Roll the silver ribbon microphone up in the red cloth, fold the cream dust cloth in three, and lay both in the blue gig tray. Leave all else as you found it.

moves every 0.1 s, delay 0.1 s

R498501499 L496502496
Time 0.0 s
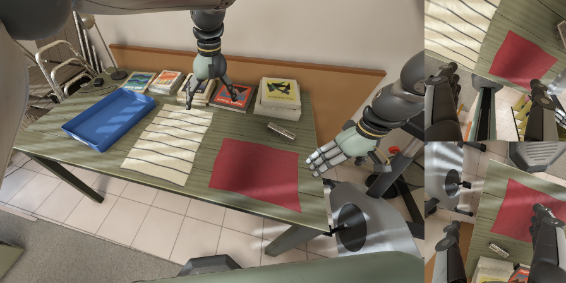C550 R592616324500600500401500489126t500425645i523574647m500574647r477574647e624514266 L497586368501600501600498509126t500576645i523426647m500426647r477426647e445508303

L493505497
hold
R498500500
R499500500501501501500
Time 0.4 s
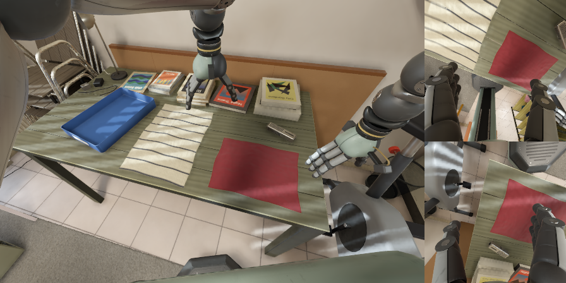C550 R592616324500600500401500489126t500425645i523574647m500574647r477574647e624514265 L496586368501600500600499510126t500576645i523426647m500426647r477426647e445508303

R500500500501501503500
R501501500501501503500
R501502499500500503500
R500502499501500504500
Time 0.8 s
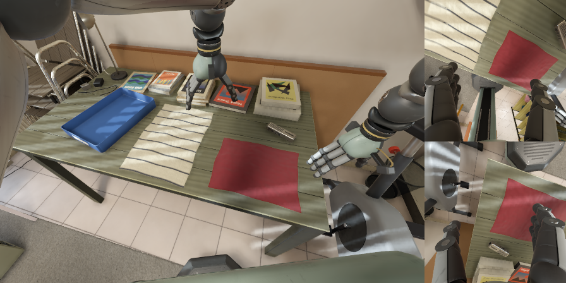C550 R593617324496600501401496490126t500425645i523574647m500574647r477574647e626517263 L496586368501600501600499509126t500576645i523426647m500426647r477426647e445508303

R499502500501501505500
R499504500501500505500
R498505500501500506500
R496506501501500506500e511523488
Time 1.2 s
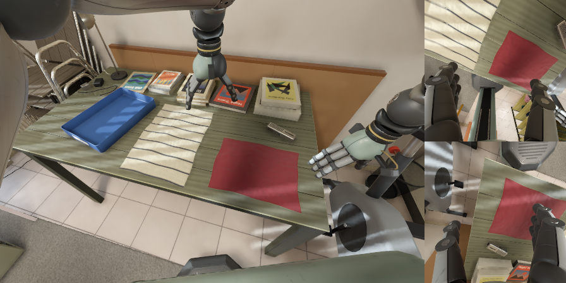C550 R594618323488599502401489490126t500425645i523574647m500574647r477574647e630523259 L496586368501600500600499509126t500576645i523426647m500426647r477426647e445508303

R494507502501499507500e510526491
R492508502501498508500e510527490
R490508503502497508500e508527492
R487509504502496508500e507527495
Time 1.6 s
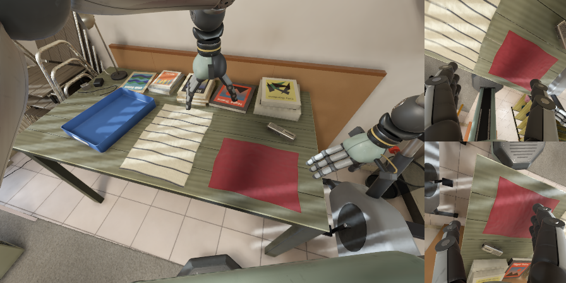C550 R592621324477597504403478488126t500425645i523574647m500574647r477574647e633533255 L496586368501600500600499509126t500576645i523426647m500426647r477426647e445508303

R484510505502495509500e505524497
R481510506502494509500e503521500
R478508507502493509500e502523504
R474508508502491509500e501522508
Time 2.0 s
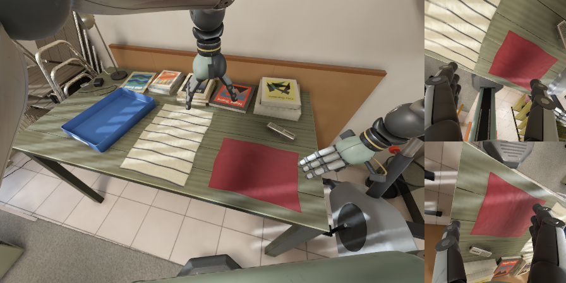C550 R584626326462592505409464478126t500425645i523574647m500574647r477574647e636549256 L496586368501600501600499509126t500576645i523426647m500426647r477426647e445508303

R472507509503490509500e499519511
R470507509503489509500e498520512
R467504511503488509500e497518516
R466503511503488507500e495514518
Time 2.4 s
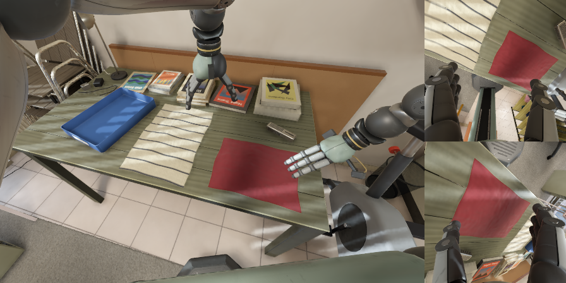C550 R574628330451587502418455464126t500425645i523574647m500574647r477574647e635557261 L496586368501600501600499509126t500576645i523426647m500426647r477426647e445508303

R466501512504487506500e494511521
R465500511505485505500e492511522
R465497511505485505500e491507524
R466496510505484504500e490502525
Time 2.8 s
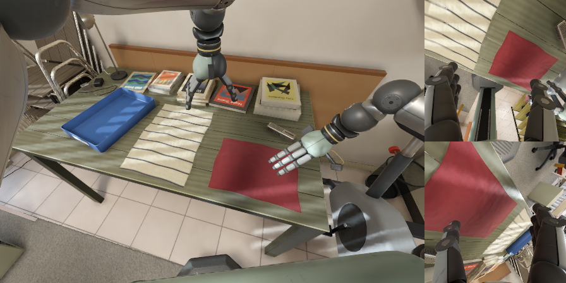C550 R557629336443582495434451443126t500425645i523574647m500574647r477574647e630564275 L496587368501600501600499509126t500576645i523426647m500426647r477426647e444508303

R469495511505484502500e489497525
R472495510505485500500e489493524
R476495509505486498500e489489522
R481496510505486497500e488487519
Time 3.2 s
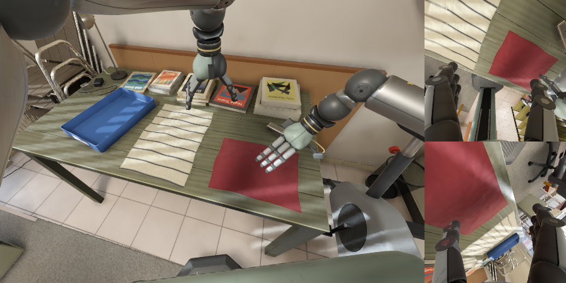C550 R547626340443582489449454427126t500425645i523574647m500574647r477574647e625563286 L496586368501600501600499509126t500576645i523426647m500426647r477426647e445508303

R486498510505487495500e488485517
R491499510505489494500e491483515
R496500511505491492500e490480511
R502500512505492491500e492479509
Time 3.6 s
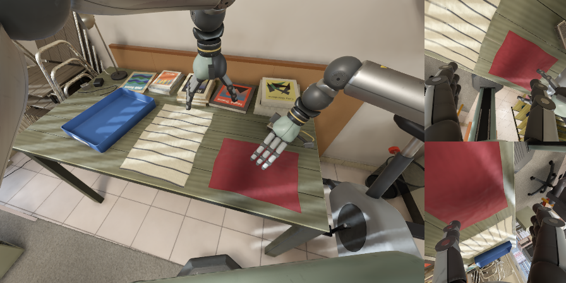C550 R542626345452587485461464416126t500425645i523574647m500574647r477574647e618556297 L496587368501600501600499509126t500576645i523426647m500426647r477426647e445508303

R507499513505493490500e492479507
R511498513505494490500e493477504
R514497513505495490500e494478502
R515496513504495490500e495480501
